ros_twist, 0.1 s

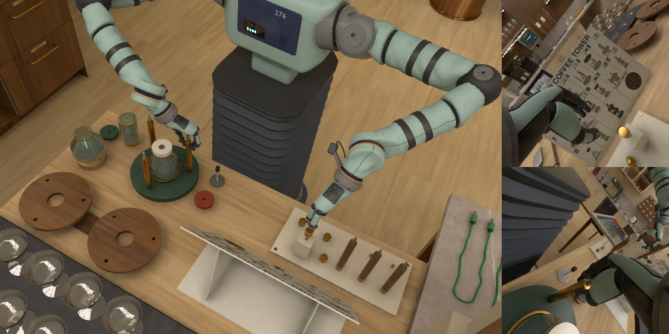R 358 -72 151, 0 0 -100, -25 97 0, 10, tips 13 27 104, 18 51 106, 4 49 105. L 421 357 230, 0 0 -100, -98 21 0, 30, tips 10 -18 104, 17 -61 106, 3 -61 105. Base. Camera 1005 438 1115, -56 -26 -79, -51 85 8

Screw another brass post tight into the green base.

right_twist: {linear: {x: 0.000, y: -0.002, z: -0.004}, angular: {x: 0.00, y: 0.01, z: -1.09}}
right_gripper: {position: 0.000}
right_thumb: {thumb_x: 0.000, thumb_y: 0.000, thumb_z: 0.000}
right_index: {index_x: -0.001, index_y: -0.011, index_z: -0.009}
right_middle: {middle_x: -0.005, middle_y: -0.013, middle_z: -0.005}
left_twist: {linear: {x: 0.000, y: 0.000, z: 0.000}, angular: {x: 0.00, y: 0.00, z: 0.00}}
left_gripper: {position: 0.030}
left_thumb: {thumb_x: 0.000, thumb_y: 0.000, thumb_z: 0.000}
left_index: {index_x: 0.000, index_y: 0.000, index_z: 0.000}
left_middle: {middle_x: 0.000, middle_y: 0.000, middle_z: 0.000}
cmd_vel: {linear: {x: 0.000, y: 0.000}, angular: {z: 0.00}}
